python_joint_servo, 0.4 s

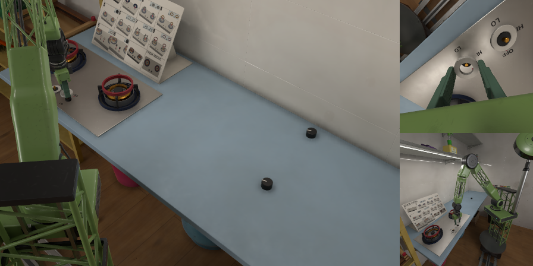R joints -4 39 128 0 13 72, 676 45 911, 0 0 -100, 93 38 0, 48. Torso joints 698. Base. Camera -811 -367 2077, 71 -7 -70, -10 -100 0
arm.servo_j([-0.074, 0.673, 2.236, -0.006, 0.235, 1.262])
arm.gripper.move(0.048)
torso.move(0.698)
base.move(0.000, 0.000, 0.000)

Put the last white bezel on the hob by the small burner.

arm.servo_j([-0.075, 0.721, 2.243, -0.003, 0.176, 1.260])
arm.gripper.move(0.039)
